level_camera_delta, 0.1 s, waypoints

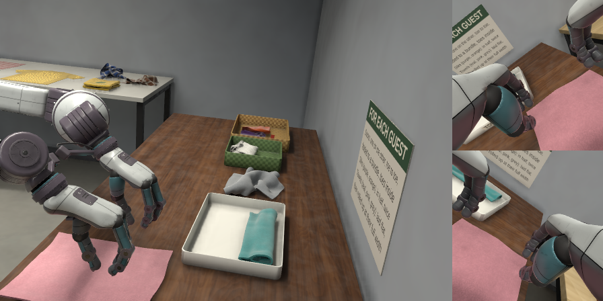R -191 499 707, 13 99 -1, 99 -13 -9, 20, tips 21 38 154, 30 78 155, 6 78 155. L -163 498 883, 13 99 -4, -97 14 22, 19, tips 21 -38 153, 30 -78 154, 6 -78 155. Base. Camera 1402, 3 33 94, 100 -9 0

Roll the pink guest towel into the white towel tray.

R505510500500500500499t500500500i500499500m500501500 L505510500500500500501t500500500i500500500m500500500 B501500500
